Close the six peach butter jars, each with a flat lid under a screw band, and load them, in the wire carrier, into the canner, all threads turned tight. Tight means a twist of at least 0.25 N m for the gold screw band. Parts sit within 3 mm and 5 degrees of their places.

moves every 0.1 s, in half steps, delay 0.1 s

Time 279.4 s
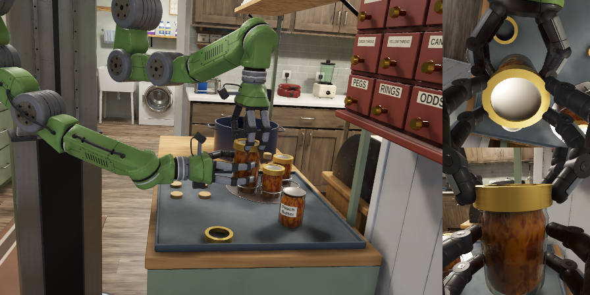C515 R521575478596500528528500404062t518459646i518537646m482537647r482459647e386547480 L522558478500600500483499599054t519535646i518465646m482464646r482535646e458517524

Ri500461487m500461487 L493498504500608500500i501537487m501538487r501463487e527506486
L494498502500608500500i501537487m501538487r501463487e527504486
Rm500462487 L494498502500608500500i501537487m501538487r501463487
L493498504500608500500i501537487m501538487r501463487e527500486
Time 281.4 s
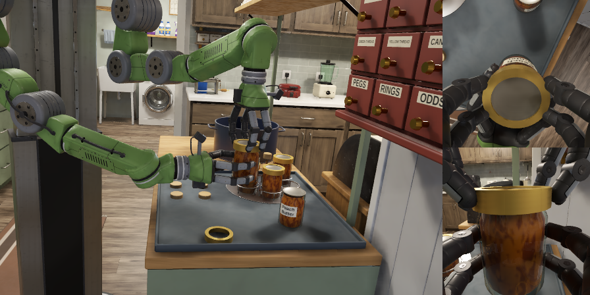C515 R521574477597500525525500403060t518459646i518535645m482535645r482459647e386547480 L522558478500600500539500408054t520535646i518465646m482465646r482535646e458517524

Lt498474492i502537488m502537488r502463487
Li502537487m502537487r502463487
Ri500462488m500462488 Li502537487m502538487r502463487
Li502537487m502538487r502463487
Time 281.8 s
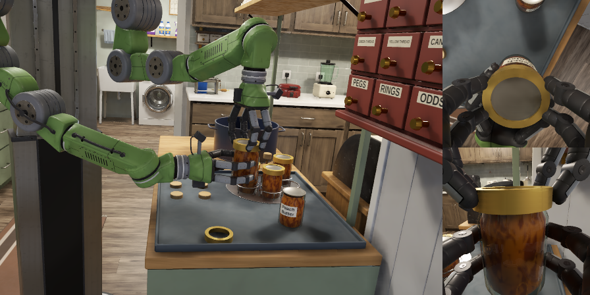C515 R521574478596500527527500404060t518460646i518536646m482536646r482460646e386547480 L521558478499600500548500412054t519535646i518465646m482464646r482535646e458518524

L493498504500506497500i502537487m502537487r502463487
R491498502 L493496504500518497500i502537487m502537487r502463487
L494496505500522500500i502537487m502537487r502463487e530506486
L494498505500516500500i502537487m502537487r502463487
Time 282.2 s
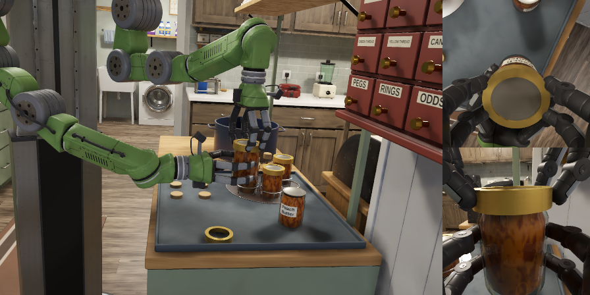C515 R521574478597500526526500403060t518460646i518536646m482536646r482460646e386547480 L521558478500600500541500409054t520535646i518465646m482465646r482535646e458518524

Li502537488m502537488r502463488
Li502537488m502537488r502463488
Li502537487m502537487r502463487
Rt500516498i500479496m500479496r500523496 Li502537487m502537488r502463487
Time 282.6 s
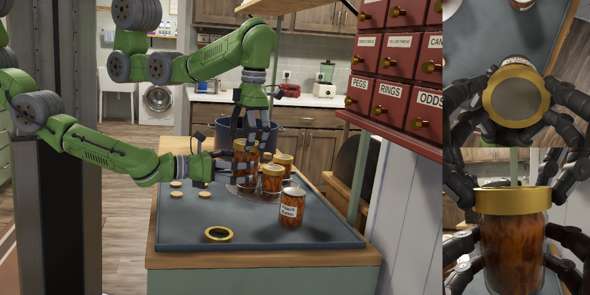C515 R521574478597500524524500403060t518460646i518536646m482536646r482459646e385548481 L522558478500600500539500408054t520535646i518465646m482465646r482535646e458518524

Rt500501500i500498500m500498500r500502500 Li502537487m502537487r502463487
Rt500499500i500501500m500501500r500499500 Li502537487m502537487r502463487
Rt500499500i500501500m500501500r500499500 Li502537487m502537487r502463487
Rt500499500i500502500m500502500r500499500 Li502537488m502537488r502463488
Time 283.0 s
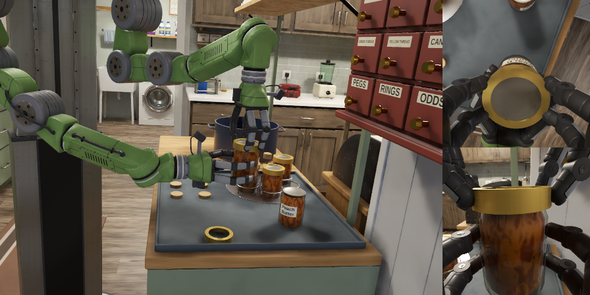C515 R521574478597500525525500403065t518457647i518538646m482538646r482457647e386547480 L521558479500600500537500407054t520535646i518465646m482464646r482535646e458518524

Rt500498500i500502500m500502500r500498500 Li502537488m502537488r502463488
Rt500493499i500511500m500511500r500493499 Li502537487m502537487r502463487
Rt500492500r500492500 Li502537487m502537487r502463487
Rt500496500r500495500 Li502537487m502537487r502463487
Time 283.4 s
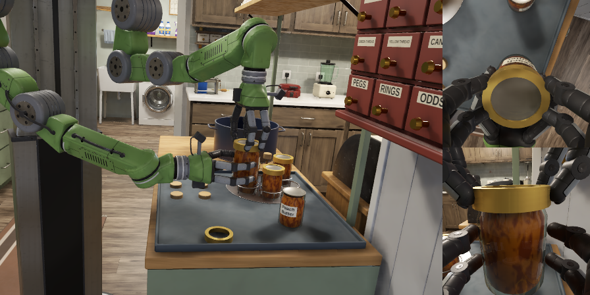C515 R521574478596500526526500404074t518453646i518543646m482543646r482453647e386547480 L522558479500600500536500407054t520535646i518465646m482464646r482535646e458518524

Rt500501500i500503500m500503500r500499500 Li502537487m502537487r502463487
R483498498r500502500 Li502537487m502537487r502463487
R461498493 Li502537487m502537487r502463487
R432500483 L498498507500494500500i503537487m503537487r503463487
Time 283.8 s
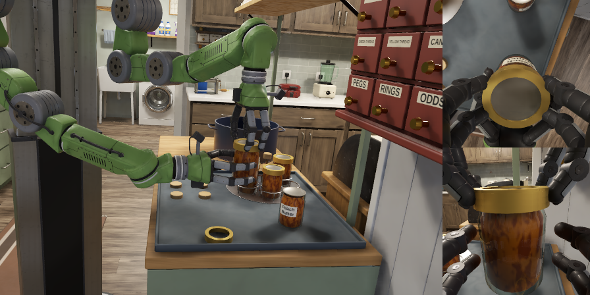C515 R518574477596500527527500404081t518452646i518548646m482548646r482451647e383548480 L522558479500600500536500407054t520535646i518465646m482464646r482535646e458518524

R405500472 L510496515500480500500i503537487m503537487r503463487
R390500467 L525496537502460499500i503537487m503537487r503463487
R384500463 L540498571502434499500i503537487m503537487r503463487
R386498462 L549498594499414498500i503537487m503537487r503463487
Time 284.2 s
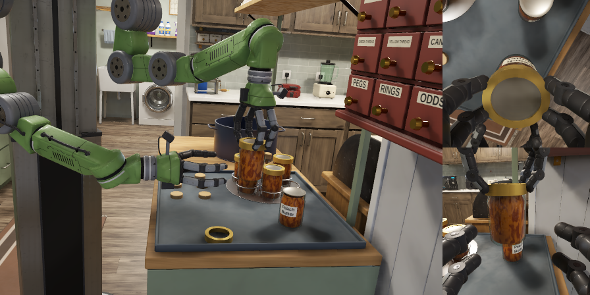C515 R499574471596501526526500404080t518452646i518548646m482548646r482451647e369550482 L527558484500600501556501417054t519535646i518465646m482464646r482535646e460518525

R389494459 L549498607499406498500i503537487m503537487r503463487
R392488457 L543498612502406499500i503537487m503537487r503463487
R392478454500498497500 L536498616502406499500i503537487m503537487r503463487
R392470451 L529498616502408499500i503537487m503537487r503463487
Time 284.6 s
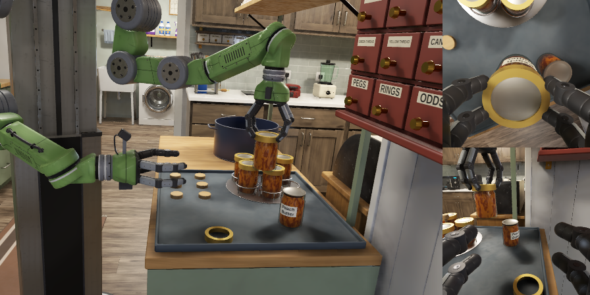C515 R474571460596501527527500404080t518452646i518548646m482548646r482451647e350550489 L539558510500600500598500482054t519535646i518465646m482464646r482535646e466522534

R396466449e489486509 L521496617502408499500i503537487m503537487r503463487
R402466451 L515496619502408499500i503537487m503537487r503463487
R415472456 L507496621502408499500i503537487m503537487r503463487
R435482465502498499500 L500498622500408500500i503537487m503537487r503463487
